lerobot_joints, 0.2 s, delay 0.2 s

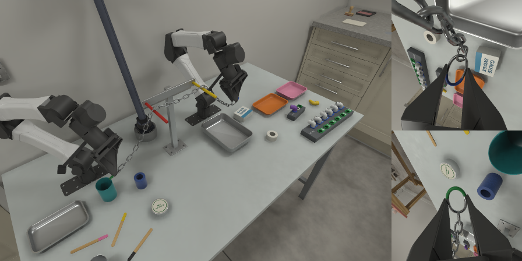R joints 40 -56 139 57 97 -62, 231 -234 146, 56 32 -76, -79 -5 -61, 26. L joints -9 -46 125 73 104 73, 225 327 170, 42 32 -85, -91 14 -40, 26. Camera 757 -301 743, -58 45 -68, 63 77 -2
{"right_j1.pos": 39.8, "right_j2.pos": -56.2, "right_j3.pos": 139.0, "right_j4.pos": 57.3, "right_j5.pos": 96.7, "right_j6.pos": -61.9, "right_grip.pos": 35, "left_j1.pos": -9.0, "left_j2.pos": -46.0, "left_j3.pos": 124.7, "left_j4.pos": 72.6, "left_j5.pos": 104.3, "left_j6.pos": 73.3, "left_grip.pos": 35}

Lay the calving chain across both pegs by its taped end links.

{"right_j1.pos": 51.4, "right_j2.pos": -48.4, "right_j3.pos": 149.0, "right_j4.pos": 38.6, "right_j5.pos": 96.7, "right_j6.pos": -58.3, "right_grip.pos": 29, "left_j1.pos": 7.2, "left_j2.pos": -44.2, "left_j3.pos": 133.7, "left_j4.pos": 68.2, "left_j5.pos": 100.8, "left_j6.pos": 86.2, "left_grip.pos": 29}
